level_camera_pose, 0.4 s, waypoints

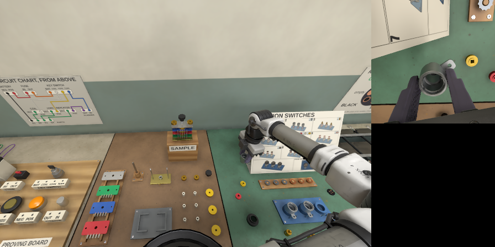R 272 576 422, 0 100 1, 25 1 -97, 35. Base. Camera 683, 0 66 75, 100 0 0
R568644356500600501525501403035 B500500500

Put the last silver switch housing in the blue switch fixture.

R598644334501600500498500400025
